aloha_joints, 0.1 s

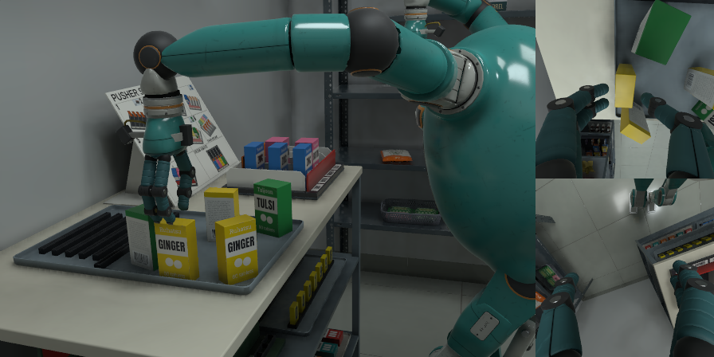R joints 113 83 -52 131 125 -103 -9, 310 -206 247, 0 -1 -100, 0 100 -1, 126, tips 0 -75 146, 12 74 147, -12 74 147. L joints 112 125 -104 75 -74 87 -99, 273 712 127, -1 0 -100, 33 -94 0, 44, tips 0 31 146, 12 -30 147, -12 -30 147. Torso joints 438. Base. Camera -387 1252 400, 63 -73 -27, -77 -64 -4
[1.950, 2.175, -1.824, 1.317, -1.291, 1.524, -1.730, 0.35, 0.000, 0.031, 0.146, 0.012, -0.030, 0.147, -0.012, -0.030, 0.147, 1.973, 1.450, -0.909, 2.287, 2.188, -1.802, -0.159, 1.00, 0.000, -0.075, 0.146, 0.012, 0.074, 0.147, -0.012, 0.074, 0.147, 0.438, 0.000, 0.000, 0.000]

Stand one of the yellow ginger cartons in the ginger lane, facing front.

[1.933, 2.169, -1.866, 1.326, -1.270, 1.466, -1.740, 0.28, 0.000, 0.026, 0.146, 0.012, -0.025, 0.147, -0.012, -0.025, 0.147, 1.973, 1.450, -0.909, 2.287, 2.188, -1.802, -0.159, 1.00, 0.000, -0.075, 0.146, 0.012, 0.074, 0.147, -0.012, 0.074, 0.147, 0.438, 0.000, 0.000, 0.000]
